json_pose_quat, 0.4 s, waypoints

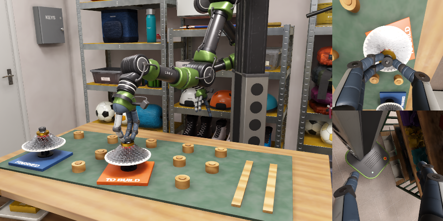R 92 -142 909, -4 56 -82, 63 66 42, 126, tips 0 -75 146, 12 74 147, -12 74 147. L 499 611 1033, -1 0 -100, 54 84 -1, 16, tips 0 18 145, 12 -16 147, -12 -14 146. Base. Camera 427 1541 1352, -6 -97 -24, -100 7 -2
{"right": {"position": [0.092, -0.142, 0.909], "rotation": [0.118, -0.314, -0.902, -0.272], "gripper": 0.126, "thumb": [0.000, -0.075, 0.146], "index": [0.012, 0.074, 0.147], "middle": [-0.012, 0.074, 0.147]}, "left": {"position": [0.499, 0.611, 1.033], "rotation": [0.003, -0.279, -0.960, 0.002], "gripper": 0.016, "thumb": [0.000, 0.018, 0.145], "index": [0.012, -0.016, 0.147], "middle": [-0.012, -0.014, 0.146]}, "base": [0.000, 0.000, 0.000]}

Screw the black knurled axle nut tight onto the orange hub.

{"left": {"position": [0.498, 0.611, 1.033], "rotation": [-0.001, 0.023, -1.000, 0.002], "gripper": 0.022, "thumb": [0.000, 0.023, 0.145], "index": [0.012, -0.019, 0.147], "middle": [-0.012, -0.018, 0.146]}}
